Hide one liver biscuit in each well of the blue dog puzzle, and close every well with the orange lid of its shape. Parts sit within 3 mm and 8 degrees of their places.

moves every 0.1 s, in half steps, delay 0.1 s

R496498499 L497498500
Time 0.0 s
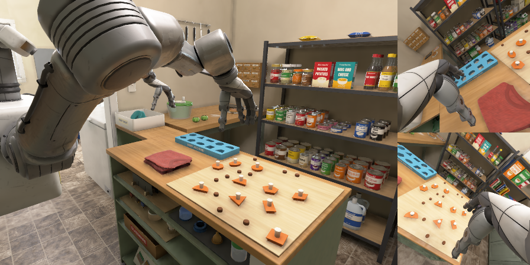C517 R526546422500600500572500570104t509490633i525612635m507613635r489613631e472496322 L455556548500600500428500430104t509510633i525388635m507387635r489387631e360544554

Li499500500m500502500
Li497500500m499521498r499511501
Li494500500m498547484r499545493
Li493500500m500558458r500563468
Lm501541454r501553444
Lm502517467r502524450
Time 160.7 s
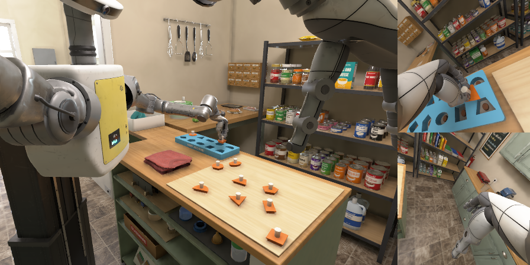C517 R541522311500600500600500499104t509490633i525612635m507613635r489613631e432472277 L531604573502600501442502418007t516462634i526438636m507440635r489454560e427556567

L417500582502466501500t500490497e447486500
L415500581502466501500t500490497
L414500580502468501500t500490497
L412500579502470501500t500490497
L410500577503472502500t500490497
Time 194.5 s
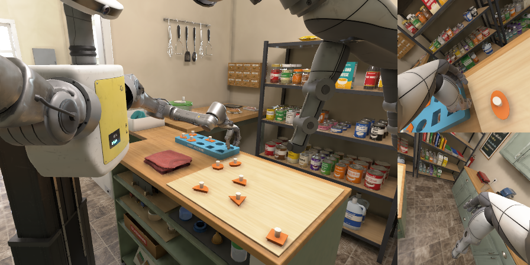C517 R541522310500600500600500499104t509490633i525612635m507613635r489613631e432472277 L546608543503600506428506431038t514476634i526422636m506423635r489457571e445563563

L530498389497530500500e556528473
L528498388497532500500
L525498385496534502500
L522498386498534503500
L520498385499536502500
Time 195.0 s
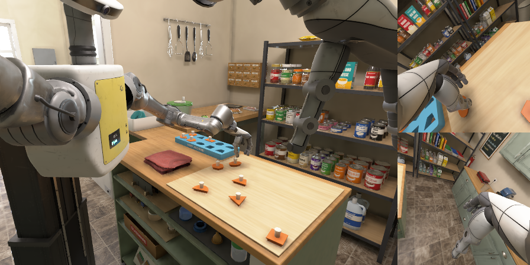C517 R541522310500600500600500499104t509490633i525612635m507613635r489613631e432472277 L553608513503600503412505454038t514476634i526422636m506423635r489457571e460570555

L520498385497536500500e556518463
L518498385497534500500e558514461
L515498385496534502500
L512500386496534502500
L512498386499532502500
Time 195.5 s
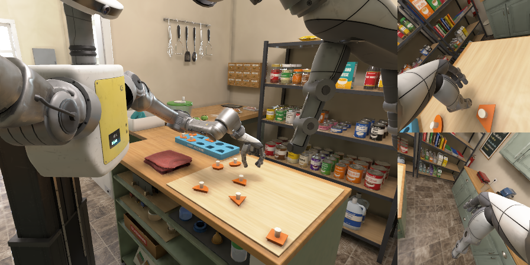C517 R541522310500600500600500499104t509490633i525612635m507613635r489613631e432472277 L558608483502600502401503483038t514476634i526422636m506423635r489457571e475575544

L509498386499530502500
L508498385497530500500e558510441
L503498384497528500500e556508437
L502498383497524500500e555508431
L500498384499522502500
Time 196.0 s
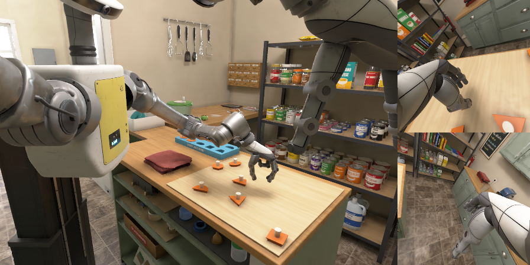C517 R541522310500600500600500499104t509490633i525612635m507613635r489613631e432472277 L561608452501600501401501511038t514476634i526422636m506423635r489457571e490579529

L498498385499520502500
L496498386499518502500
L494498392498514499500
L494498400498512499500
L492498408498510499500e531498430
